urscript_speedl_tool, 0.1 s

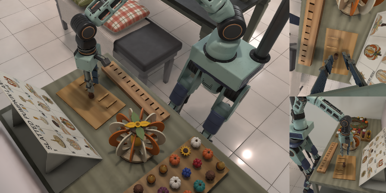R -166 809 687, 1 100 0, -29 0 -96, 38. Base. Camera 939, 4 79 61, 100 -6 0

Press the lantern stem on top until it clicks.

speedl(in_tool([-0.097, -0.048, 0.111, 0.02, 0.04, 0.21]), a=5)
rq_move(184)
set_base([0.000, 0.000, 0.00])
